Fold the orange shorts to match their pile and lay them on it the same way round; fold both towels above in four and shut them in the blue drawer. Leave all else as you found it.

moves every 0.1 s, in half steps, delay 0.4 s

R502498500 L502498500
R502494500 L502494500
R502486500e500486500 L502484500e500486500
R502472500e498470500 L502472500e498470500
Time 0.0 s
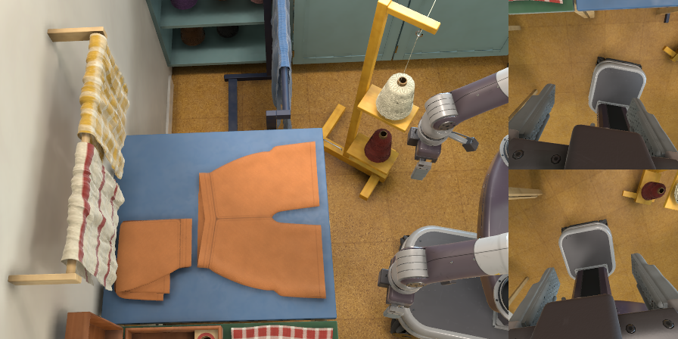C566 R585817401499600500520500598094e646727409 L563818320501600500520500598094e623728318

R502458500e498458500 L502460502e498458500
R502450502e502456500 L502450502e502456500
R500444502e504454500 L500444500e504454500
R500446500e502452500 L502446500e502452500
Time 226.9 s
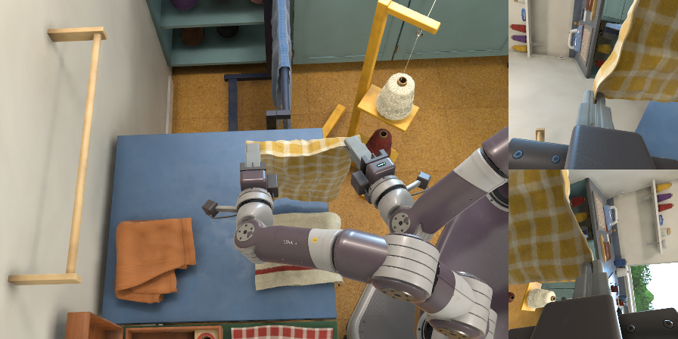C566 R536757385461529588498405530002e608702361 L487757382496531595501595469002e547708306

hold
hold
hold
hold
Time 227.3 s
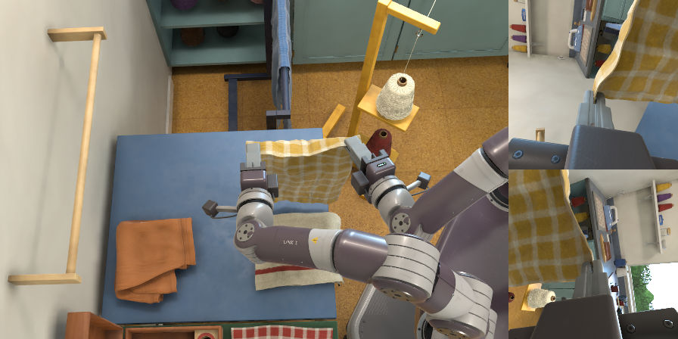C566 R536757384461529588498405530002e608702361 L487757382495531595501595469002e547708306

hold
hold
hold
hold
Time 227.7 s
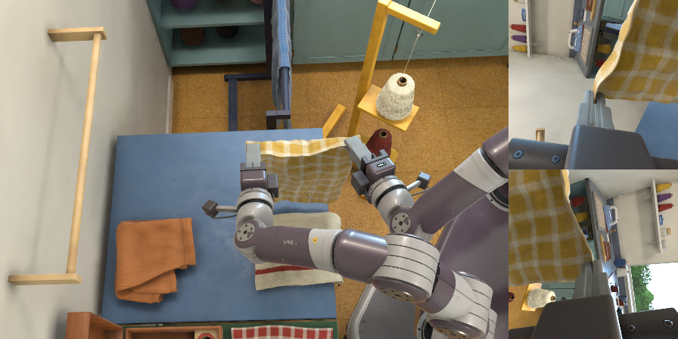C566 R536757384461529588498405530002e608702361 L487757382495531595501595469002e547708306

hold
R504510504498500502500 L504510504
R503522508 L503522508498500500500
R503528512498500500500 L503530514
R503530516496500498500 L503528516498500500500
R504530520 L504528520496500500500
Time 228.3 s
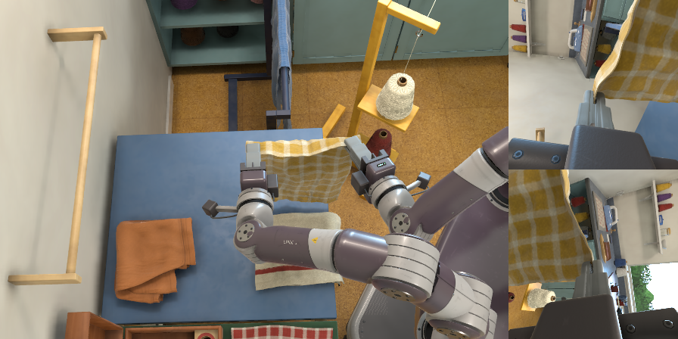C566 R536757384461529588498405530002e608702361 L487757382495531595501595469002e547708306

R504530524 L502530524
R503532530498500500500 L503532530
R501536536496500500500 L501536534498500500500
R502540544494500501500 L500540542496500500500
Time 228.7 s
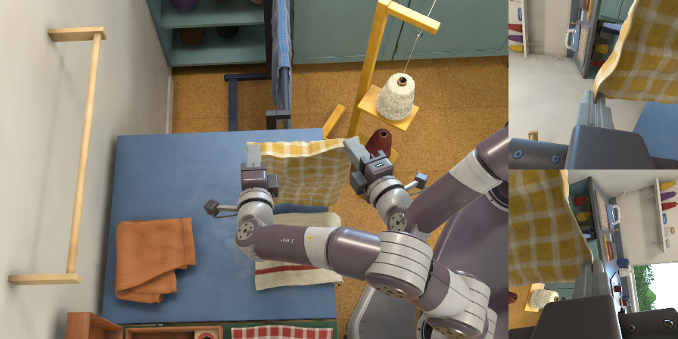C566 R536763387461530587498405532002e606703361 L487763385496532595501595468002e545710308

R503544550494500501500 L501542552494498501500
R501548560492500501500 L501548560494498501500
R502550566492500499500 L502552566494500501500
R502552564494500499500 L500550566494500501500
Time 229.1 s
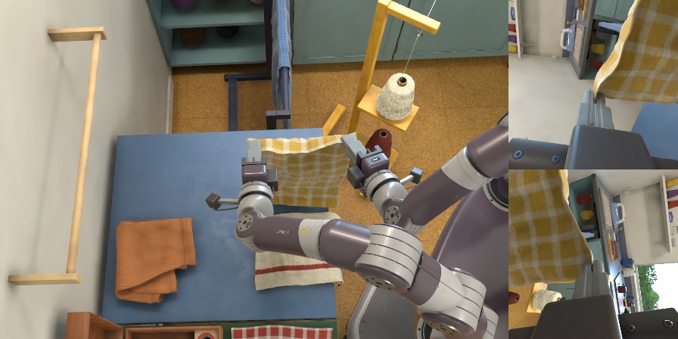C566 R535770393461531587498406533002e603705362 L486770391496534594502594466002e541714312

R501548560494500501500 L500548562494498501500
R501544554494500501500 L501544554494498501500
R503542550 L501542550
R502540548496500500500 L500540546496500500500
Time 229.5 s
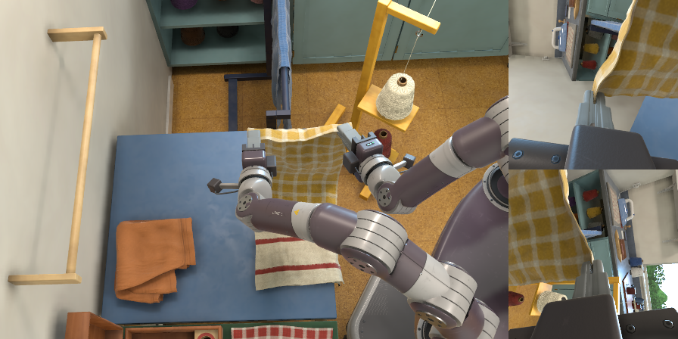C566 R535781406462536585498407538002e599707366 L486781403496538593502593462002e537721320

R500540546 L500540546
R500538544496498500500 L500538544498498500500
R500538542496498500500 L500538544498498500500
R500536540 L502536542496500500500
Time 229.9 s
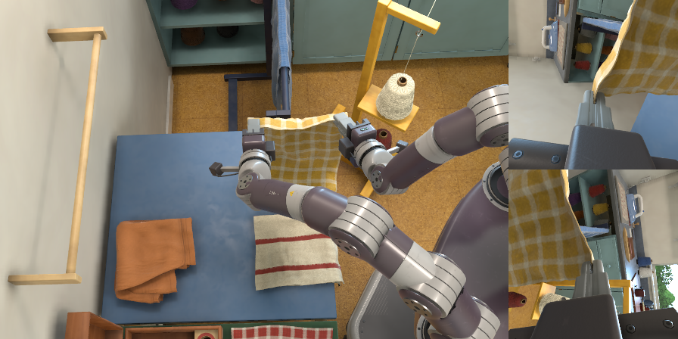C566 R534791418462539584498409541002e593711372 L485791416496541591502591459002e534729329

R499536538496500500500 L499536538
R501534536 L499532534498500500500
R501534534496500500500 L501532534498498500500
R501532530 L501530532496498500500
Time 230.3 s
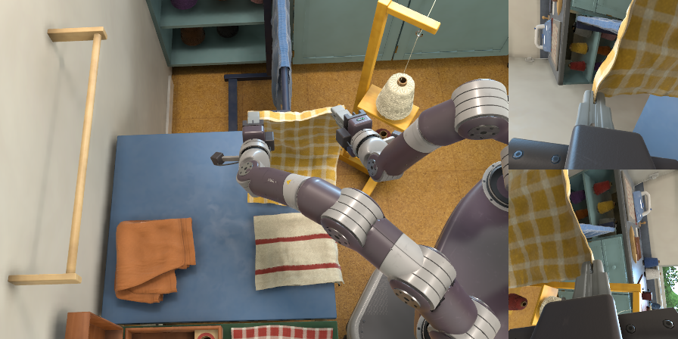C566 R534800428462541583497410543002e588715377 L485800426496543590502590457002e532738336

R500528526498500500500 L500530526
R501516516498500500500 L499516514
hold
hold
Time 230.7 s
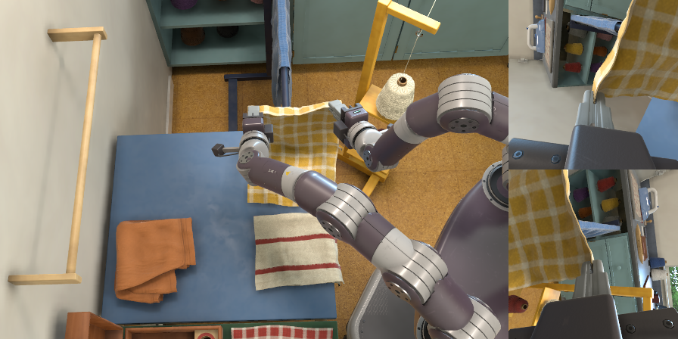C566 R533808437462543582498411546002e583720383 L484808434496545589502589455002e531747342

L504498498
hold
hold
L500498498
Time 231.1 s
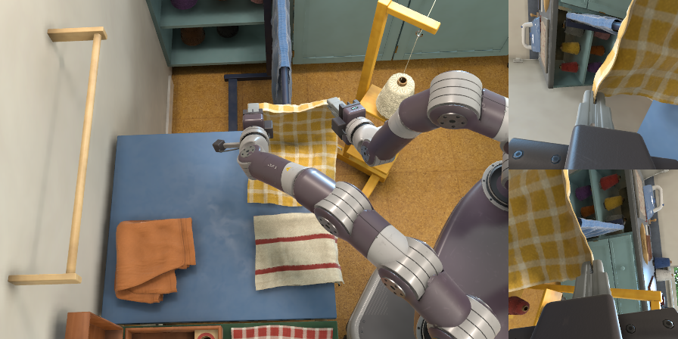C566 R533812441462544581498412547002e581723387 L484812439496547588502589454002e530753344

R500498498 L500498496
hold
hold
hold
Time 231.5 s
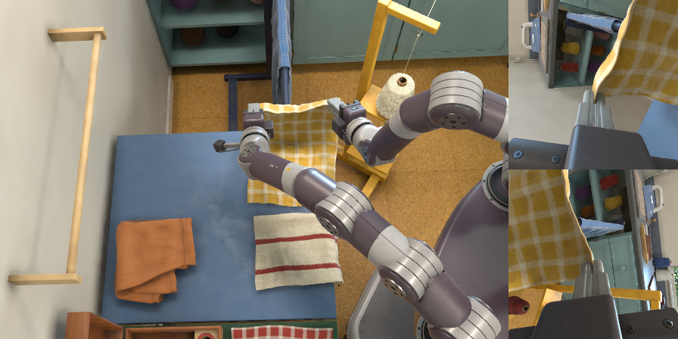C566 R533812441462544581498412547002e581723387 L484812439496546588502589454002e530753344

R501508486498500500500 L503508484498500500500
R501518472496500500500 L501518472496500500500
R501522464496500500500 L501522464494500501500
R501522462496500500500 L503520464
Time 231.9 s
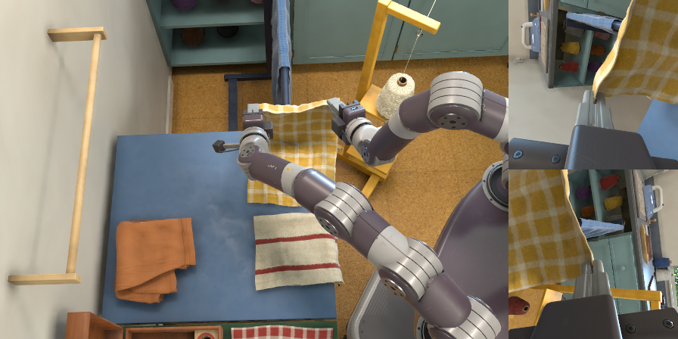C566 R533812441462544581498412547002e581723387 L484812438496546588502589454002e530753344

R501524462494500501500 L503524462496500500500
R503524464494500499500 L503524462494500501500
R503526462494498499500 L502526460492500499500
R502528458494498501500 L502528458492500499500
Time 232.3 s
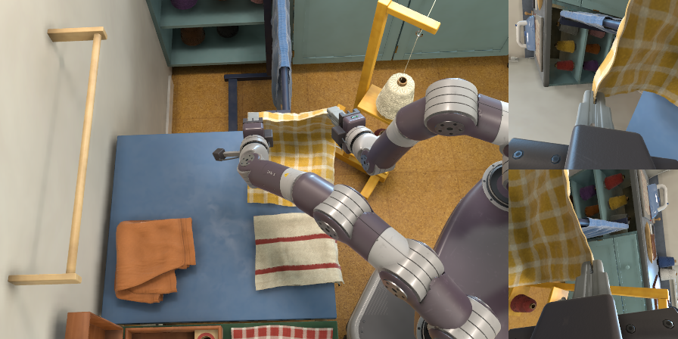C566 R533816435462546580498413549002e579725384 L484816433495549587502587451002e530752343

R502530456492500501500 L500530454494502499500
R502532454492500499500 L500530452494500501500
R500532454492500499500 L502532452492500501500
R502532456492500501500 L502532454492500501500
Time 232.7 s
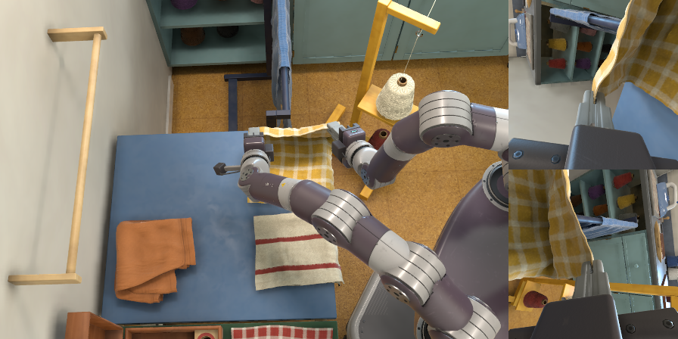C566 R533822427462549578497415552002e577728379 L484822424496553585503585447002e529750340

R502532458492500501500 L500532458492500499500
R500532460494500501500 L501532462492500499500
R501532464492500499500 L503534464492502501500
R503532466492500499500 L501532468492502501500
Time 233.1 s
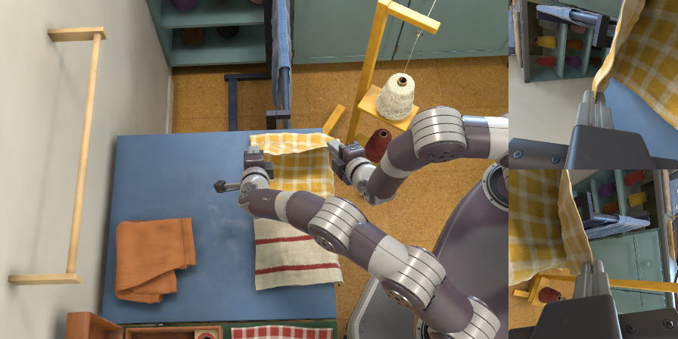C566 R533829417462553576497418557002e574732373 L484829414496557582503582443002e527750336

R503532468492500501500 L501530470492500499500
R501532470492502501500 L501530470492500499500
R501532470492502499500 L501532472492502501500
R501532470492500499500 L502532474492502501500
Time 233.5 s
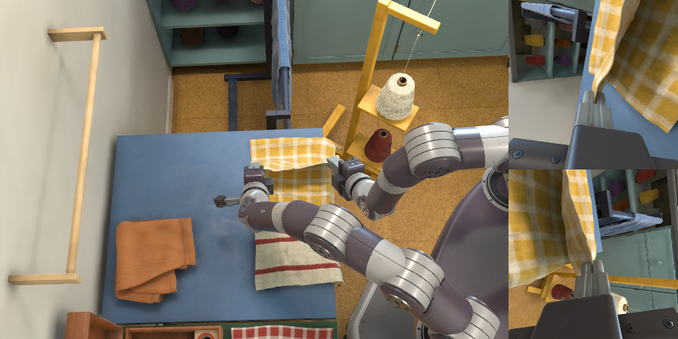C566 R533837408463557573497421561002e571736368 L484837406497561579502579439002e525751333

R502530474492500501500 L502532474492502501500
R502532476490502501500 L502532476492502501500
R504532476492502499500 L504532480492502501500
R502528480492500501500 L503528484492500499500
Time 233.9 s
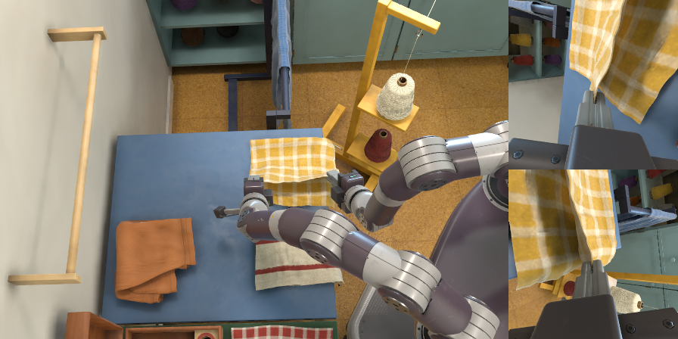C566 R533844402464561570498424565002e569741363 L483844400497566576502576435002e523754331

R503518488494500501500 L501516490
L504504496498500500500
hold
L502498500
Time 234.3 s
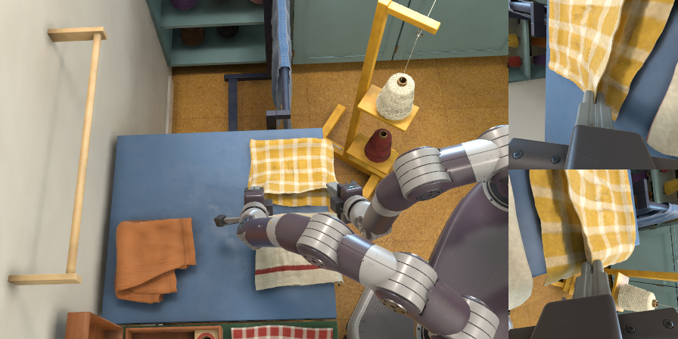C566 R533851396464565567498428569002e568745360 L484851395498570572501572430002e522757330

hold
L502498500
hold
R501498492498502500500 L504498498498502500500
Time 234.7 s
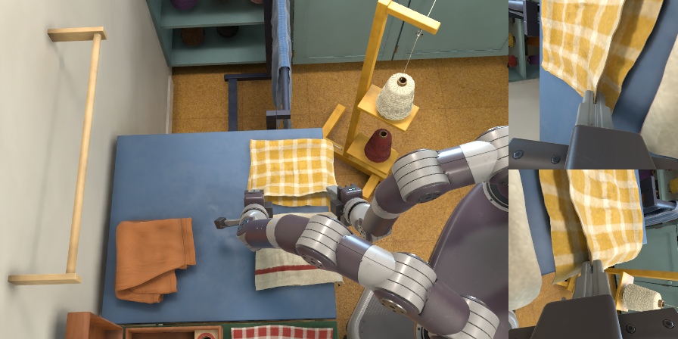C566 R533853395464566566498429571002e567747359 L484853394499571571502571429002e521758330

R503498486496506500500 L504498496496506500500
R505498484496508500500 L503498494496508500500
R503500484496506500500 L503498494496506500500
R503500490496504500500 L504498496496504500500
hold
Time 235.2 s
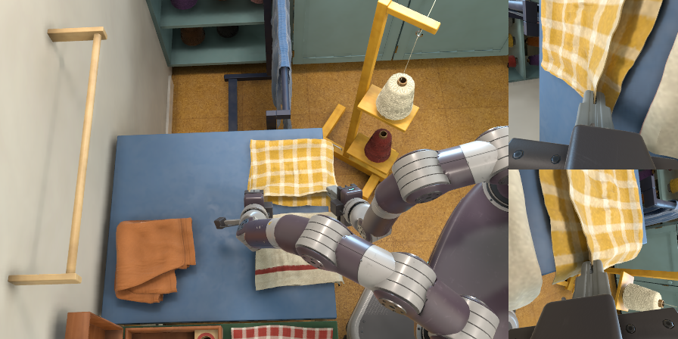C566 R533853395465567566499429571002e567747359 L484853394499571570501570429002e521758330

R502498500
hold
hold
hold
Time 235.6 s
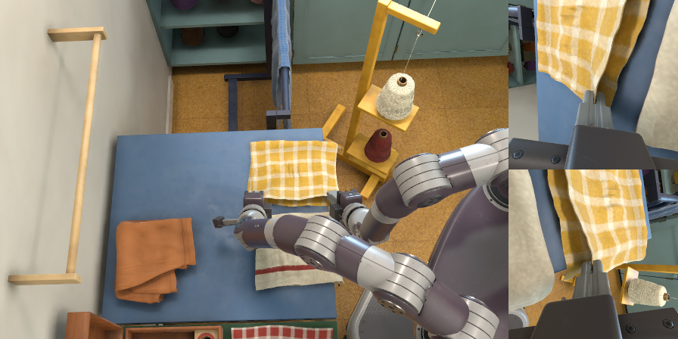C566 R533853391468568565502431573002e568746357 L484853393502573568498568427002e521758330

R504498502
L504496502
hold
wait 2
R502496500498500500520 L502494498498500500520
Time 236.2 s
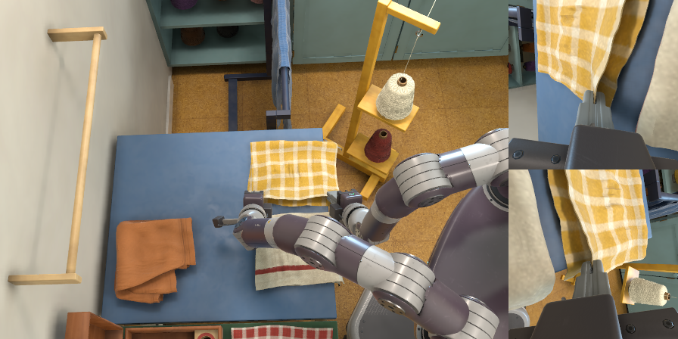C566 R533853392468569565502432573002e568746357 L484853393502573568498568427002e521758330

R502492498496500500500 L502492496496500500500
R502490496496500500500 L504490496496500500500
R502490496496500500500 L504490498496500500500
hold
